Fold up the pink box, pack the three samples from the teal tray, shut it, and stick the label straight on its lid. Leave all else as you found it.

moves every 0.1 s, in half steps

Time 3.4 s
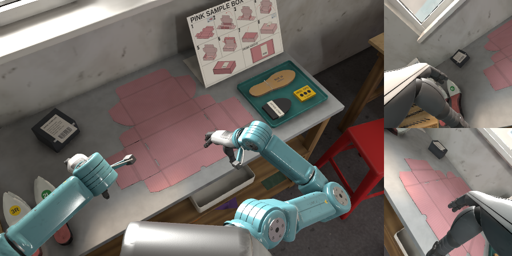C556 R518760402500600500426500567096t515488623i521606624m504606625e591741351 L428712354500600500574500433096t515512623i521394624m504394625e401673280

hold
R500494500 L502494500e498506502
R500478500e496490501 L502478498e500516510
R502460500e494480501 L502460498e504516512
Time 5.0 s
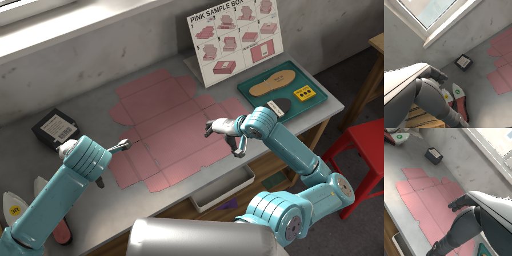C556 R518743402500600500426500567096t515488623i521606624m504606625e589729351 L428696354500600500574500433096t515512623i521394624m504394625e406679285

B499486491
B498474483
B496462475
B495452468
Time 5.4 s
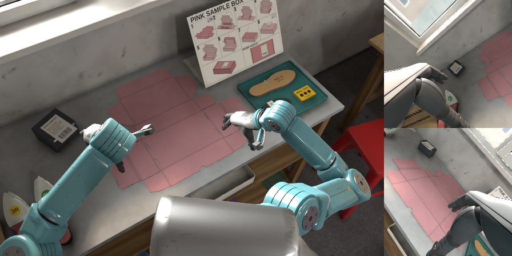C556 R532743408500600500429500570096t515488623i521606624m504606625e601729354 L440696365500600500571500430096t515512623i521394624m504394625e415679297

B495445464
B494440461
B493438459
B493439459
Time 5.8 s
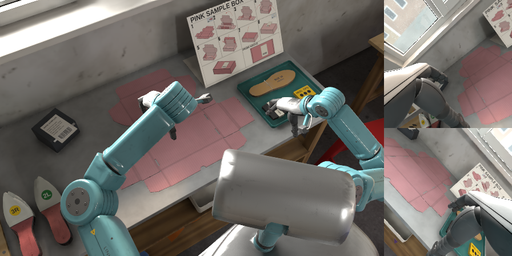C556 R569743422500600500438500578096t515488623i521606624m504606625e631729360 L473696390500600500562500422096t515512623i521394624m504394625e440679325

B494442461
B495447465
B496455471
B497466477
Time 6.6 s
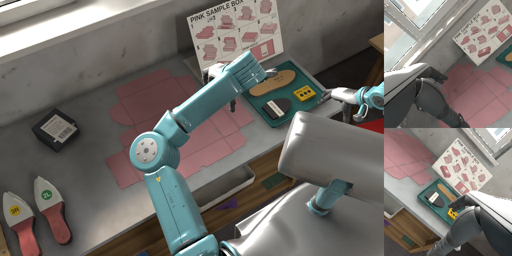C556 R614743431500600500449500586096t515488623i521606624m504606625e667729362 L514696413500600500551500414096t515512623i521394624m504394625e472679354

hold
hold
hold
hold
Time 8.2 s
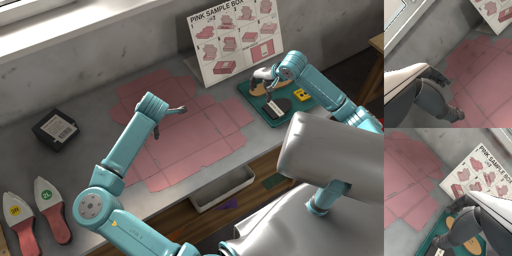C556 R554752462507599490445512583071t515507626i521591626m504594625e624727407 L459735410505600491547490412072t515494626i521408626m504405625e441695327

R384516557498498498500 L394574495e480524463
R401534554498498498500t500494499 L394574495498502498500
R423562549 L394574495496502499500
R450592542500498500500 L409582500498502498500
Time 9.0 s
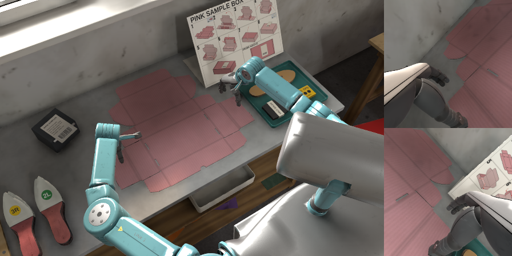C556 R532775476509599488443515581085t515497624i521597625m504597625e592723410 L428773413507599487544485412085t515503625i521403626m504403625e444709325

L498540511
hold
hold
hold
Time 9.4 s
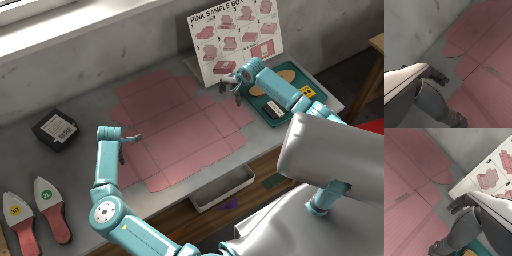C556 R532775476508599488443514581085t515497624i521597625m504597625e592724410 L427775414506599488545486412085t515503625i521403626m504403625e446711328

R500518498 L499518496
R497536496 L499536492
R499540494 L501538494e506510501
R501530494 L503528495
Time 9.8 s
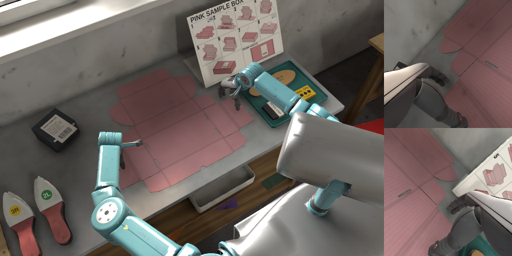C556 R532782475508599488444514581085t515497624i521597625m504597625e591725409 L427782413506599488545486412085t515503625i521403626m504403625e447713327

R503516495 L504514497
hold
hold
hold
R505502493 L505502491
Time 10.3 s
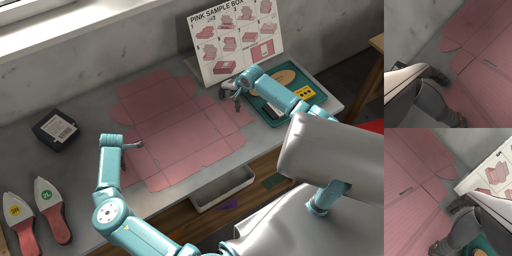C556 R533783475508599488444514581085t515497624i521597625m504597625e591726408 L428783412506599488545486412085t515503625i521403626m504403625e447714327

R511502482 L511504482
R522502462 L522504462
R534502444 L534502444
R538502435i500499500 L538500435
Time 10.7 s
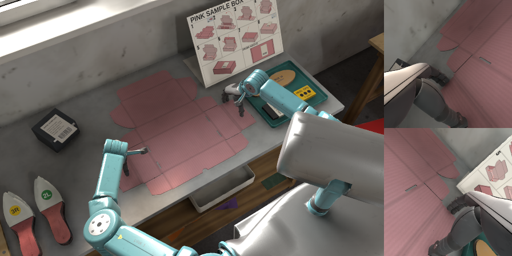C556 R537783468508599489443514581086t515497624i521598625m504597625e601732405 L432783405506599488545487411086t515503625i521402626m504403625e442715318

R540502433 L538502435i500501500
R540502435 L538502435
R540502435e567518477 L538502435e479494445
R538502435i500498500 L538502435
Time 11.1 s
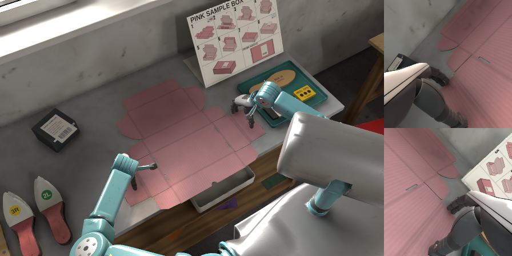C556 R545783454508599489444513582086t515497624i521597625m504597625e616738399 L440783392506599489545488411086t515503625i521403625m504403625e436715305

R538504435 L538502435i500502500
R538502435m500499500 L538502435
R539502437i500499501 L537502439
R529502455 L527502455
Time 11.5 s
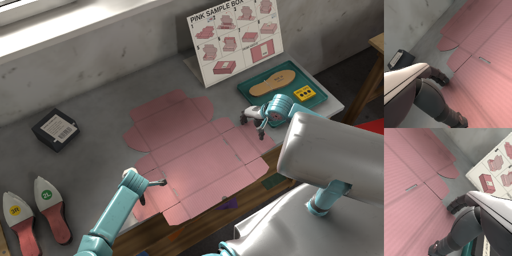C556 R553783441508599489444513581085t515497624i521597625m504597625e628740393 L448783378506599489545487411085t515503625i521404625m504403625e434715294

R516502473 L516502473
R506504489 L506502489
hold
hold
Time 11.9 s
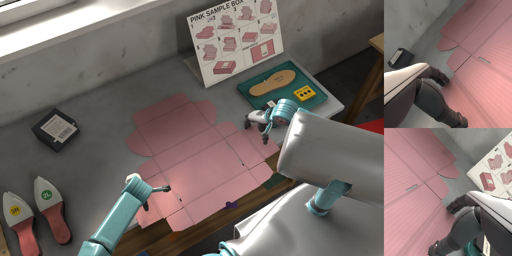C556 R555783437508599489443513581085t515497624i521597626m504597625e631741392 L450783375506599488545487412085t515503625i521404625m504403625e434715291

hold
Rt512488498i500508498m500513499
Rt512483495i502516495m500516497
Rt512481494i503516495m500516497 Li500500501
R500502500t510482491i504515494m501516495
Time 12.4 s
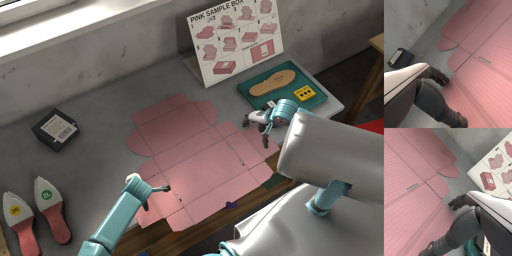C556 R555783437508599489444514581096t528480620i523612621m504612623e631741392 L450783375506599488545487412085t515503625i521403626m504403625e434715291

Rt506486492i503514493m501516494
Rt510490493i501512494m501516494
Rt512495495i500510494m500515493 Li500500499
Ri500507495m500512494
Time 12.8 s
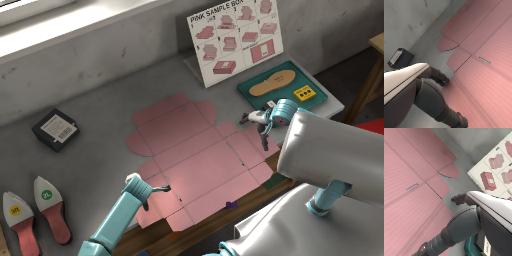C556 R555783437508599488444514581096t541471614i525626614m505632615e631741392 L450783375506599488545487411085t515503625i521404626m504403625e434715291

Rt513498495i500506496m500510495
Rt514496493i501506496m500507497
Rt514496492i501506495m500505497
Rt512499494i501505495m500505497
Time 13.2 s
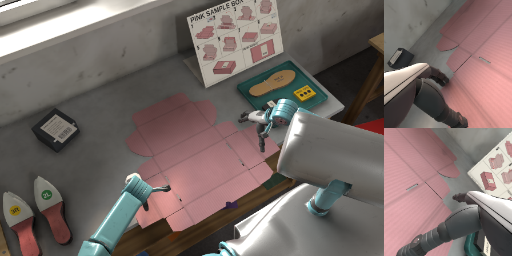C556 R555783437508599488444514581096t557470608i526631610m505641610e631741392 L450783375506599488545487412085t515503625i521403625m504403625e434715291

Rt513499492i500505495m500505497
R497486509500498502500t512501494i500505495 L511484504499504504500t500506499i500494500m500494500
R490462526499492506500t510501495i500505495m499504498 L526452512500510510500t500509499i500493500m500489500
R485466547498480514500t508501496i501505495m499504497 L556446519501522522500m500490500e501492534
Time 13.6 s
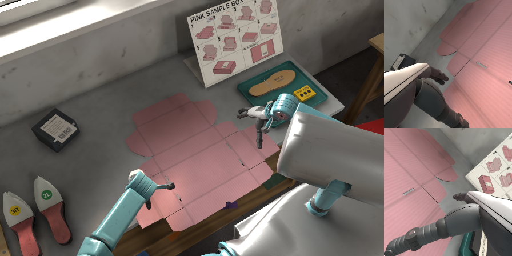C556 R554778441505599488440512579096t571471601i525633608m504647607e630739394 L453777376500599488541489409096t515510624i521396625m504395625e433714293

R484496563500466522500t510501494i501505495m500504497 L593474522504534536500i500496499m500495500e515514558
R483522572498458529500t511501492i501505495m500504496 L619502523505542544500e533536578
R482530578499456533500t512501490i500505495m500504497 L627510522506546548500m500501500e546546588
R482528576499460533500t511500489i500505495m500503497 L619510520505544546500e554542587
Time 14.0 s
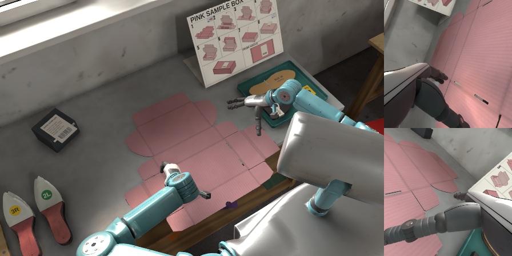C556 R549783456489598486418499557096t584474593i526636606m504653603e627736399 L477777381466594497513502401096t515512623i521394624m504393625e439720307

R485526569500464528500t511502490i500505495 L606510517504538540500e557534578
R487524561500468524500t509502492i501505495 L596508517504536536500e560528571
R490516536501478516500t508503493i501505495 L602510516504538540500e569526574
R494508513t509502490i501505495 L610512517505542544500e581524578
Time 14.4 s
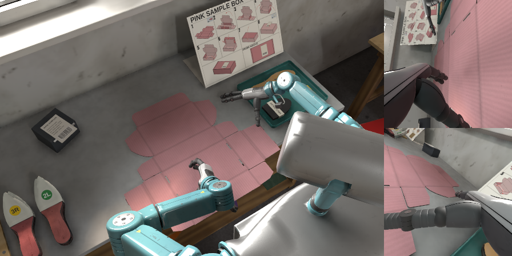C556 R546786465478596482409486540096t596480584i527641600m504653602e613732405 L497778385442580513484505401096t515512623i521394624m504393625e453726324

Rt509501487i500504494 L581508511503530532500
R502500502502500500500t508501487i500504495 L535504505
R500500500t508500486i500501499 L504502501500502500500
Rt507503488
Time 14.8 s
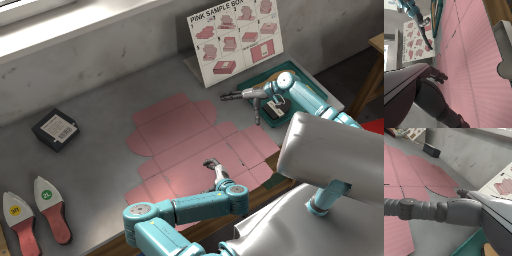C556 R546786466478596483409486540096t606483571i527645595m504653602e613732405 L504779387436574520474504403096t515512623i521394624m504393625e461728331

Rt505502491i500498502
R502504500t505501489i500500499 L500504500
R500514500t505503490i500500499 L500514500
R500522502t505504489i500500499 L500524500
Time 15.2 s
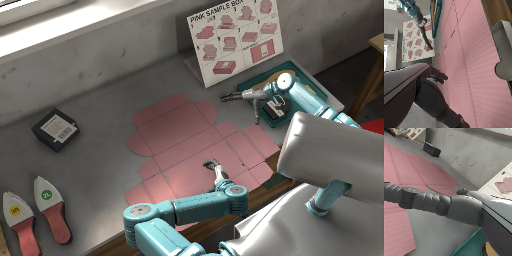C556 R546788466478596483409486540096t614490559i527644596m504653602e612733405 L504780387436574520474504403096t515512623i521394624m504393625e461729330

R500524502t505503488i500500501 L500528502
R502520502t504504487 L500526502503500504500
Rt503503488 L504514499513502508500
Rt502500486 L503506495522502513500
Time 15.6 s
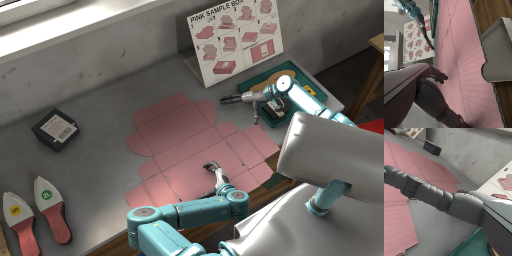C556 R547792466478596483409486540096t619496544i527644597m504653602e610733405 L505784387433570525473508404096t514513623i521394624m504393625e463731329

Ri500501498 L503504493525500514500
Rt502502494 L501506494525500514500
Rt502503494 L501506496525500514500
Rt501503493i501503496 L501504496520500513500t503500500e518526485
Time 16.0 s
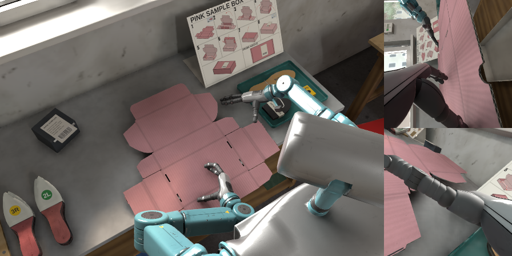C556 R547791466478596483409486540096t622504538i526643598m504653602e610733405 L505784386427558535472522407096t513513623i521394624m504393625e467735329

L500502498513500508500
R487502496 Lt504499501
R457504485502496502500i500502497 Lt505499501
R431506475502492502500
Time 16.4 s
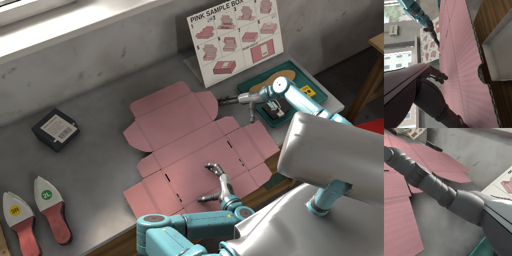C556 R541792464477596483409485538096t622501532i527644596m504653602e608733405 L505784386425555538471525407096t513513623i521394624m504393625e468738327

R420506468502490502500 L498502498t505498501
R433506472502490502500 L498502500495500497500t505498500
R463502486i500503496 L496504503484500488500t505499500
L495502507475500484500t505499500
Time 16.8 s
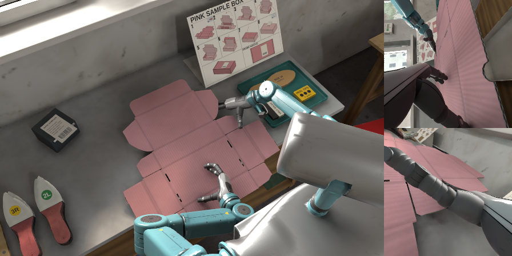C556 R530793459478596483407484533096t622501531i527644597m504653602e600734404 L505785386428561533472519406096t515512623i521393624m504393625e467737327

R498500500i500504495 L497502507473500484500
Ri501504494 L497502505473500486500t504499500i501501500
Ri501504494 L497506505474500488500
Ri502504494 L497510505476500490500t500499500
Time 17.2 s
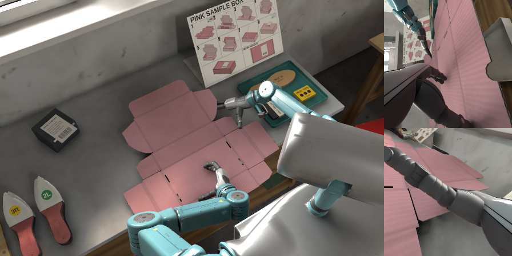C556 R530793459478596483407484533096t622501531i527646593m504653602e600734404 L505785387435572522473505404096t519511623i517393623m504393625e463734327

Ri502504494 L498516502481498495500t499501500i504502501
Ri502504494 L498520500484498501500t499501500i504502501
Ri502503495 Lt499501500i506502502
Ri501501497 Lt499500500
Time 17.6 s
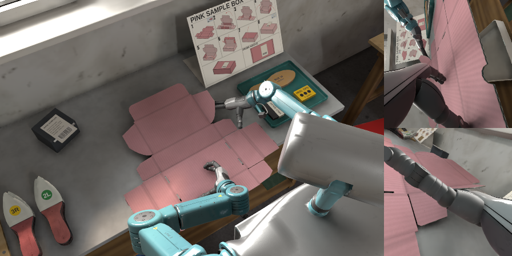C556 R530793459478596483407484533096t622501531i528650588m504653602e600734404 L505785388435574517474500403096t515512623i515394623m504394625e464734328

Ri501500500 Lt500499500i508502502
Ri500498503 Li509503501
Ri500499502 Lt502498500i510503501
Ri499498503 Lt502497500i510503501
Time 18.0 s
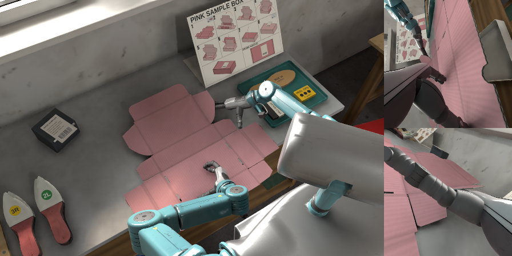C556 R530793459478596483407484533096t622501531i527648592m504653602e600734404 L505785388435574517475500403096t514512622i516395624m504394625e464734328

Ri499497503 Lt503496501i510502501
R495498493496500501500i500498502 Li511502501
R480492465482502501500 Li511502501
R473480446472500502500i502497502 Lt503497501i512502501
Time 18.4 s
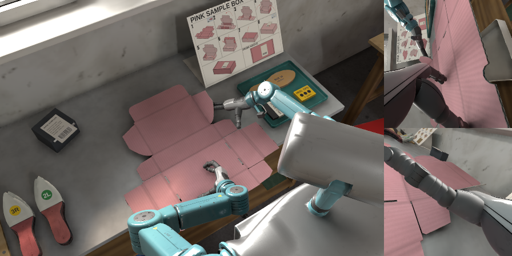C556 R528792455477594475408487536096t622501531i523645595m504653602e600734404 L505785388435574517475501403096t515511622i518396624m504394625e464734328

R492462449468492501500i504496504
R514444461472484500500i509496505 Li513501501
R529434467482474501500i511497504 Lt503497500i513500500
R535436466492466499500i511497503 Li514500500
